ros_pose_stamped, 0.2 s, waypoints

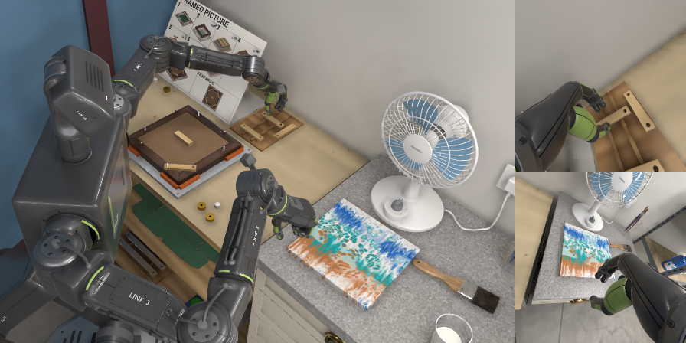R 491 -38 227, 0 0 -100, 94 34 0, 33, tips 15 23 124, 23 71 125, 6 71 125, -10 40 66, -21 39 60. L 480 620 62, 0 -1 -100, -69 -72 1, 27, tips 15 -26 124, 24 -68 125, 7 -68 125, -10 -40 66, -21 -39 59. Base. Camera 341 -831 1191, 5 71 -70, 100 1 8
right_pose: {position: {x: 0.4911, y: -0.0381, z: 0.2272}, orientation: {x: 0.574, y: 0.819, z: 0.001, w: 0.000}}
right_gripper: {position: 0.0335}
right_thumb: {thumb_x: 0.0146, thumb_y: 0.0227, thumb_z: 0.1240}
right_index: {index_x: 0.0231, index_y: 0.0712, index_z: 0.1250}
right_middle: {middle_x: 0.0064, middle_y: 0.0711, middle_z: 0.1249}
right_ring: {ring_x: -0.0097, ring_y: 0.0403, ring_z: 0.0657}
right_little: {little_x: -0.0210, little_y: 0.0388, little_z: 0.0596}
left_pose: {position: {x: 0.4801, y: 0.6204, z: 0.0617}, orientation: {x: 0.928, y: -0.373, z: 0.000, w: 0.003}}
left_gripper: {position: 0.0274}
left_thumb: {thumb_x: 0.0149, thumb_y: -0.0258, thumb_z: 0.1241}
left_index: {index_x: 0.0237, index_y: -0.0682, index_z: 0.1252}
left_middle: {middle_x: 0.0067, middle_y: -0.0683, middle_z: 0.1252}
left_ring: {ring_x: -0.0097, ring_y: -0.0401, ring_z: 0.0659}
left_little: {little_x: -0.0209, little_y: -0.0393, little_z: 0.0592}
base: {forward: 0.0000, left: 0.0000, turn_left: 0.000}

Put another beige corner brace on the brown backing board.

right_pose: {position: {x: 0.4913, y: -0.0379, z: 0.2271}, orientation: {x: 0.574, y: 0.819, z: 0.001, w: 0.001}}
right_gripper: {position: 0.0337}
right_thumb: {thumb_x: 0.0148, thumb_y: 0.0218, thumb_z: 0.1240}
right_index: {index_x: 0.0231, index_y: 0.0720, index_z: 0.1251}
right_middle: {middle_x: 0.0063, middle_y: 0.0719, middle_z: 0.1249}
right_ring: {ring_x: -0.0097, ring_y: 0.0403, ring_z: 0.0653}
right_little: {little_x: -0.0216, little_y: 0.0387, little_z: 0.0596}
left_pose: {position: {x: 0.4803, y: 0.6204, z: 0.0586}, orientation: {x: 0.927, y: -0.374, z: -0.001, w: 0.003}}
left_gripper: {position: 0.0278}
left_thumb: {thumb_x: 0.0150, thumb_y: -0.0255, thumb_z: 0.1241}
left_index: {index_x: 0.0237, index_y: -0.0688, index_z: 0.1254}
left_middle: {middle_x: 0.0066, middle_y: -0.0689, middle_z: 0.1254}
left_ring: {ring_x: -0.0097, ring_y: -0.0400, ring_z: 0.0664}
left_little: {little_x: -0.0206, little_y: -0.0394, little_z: 0.0593}
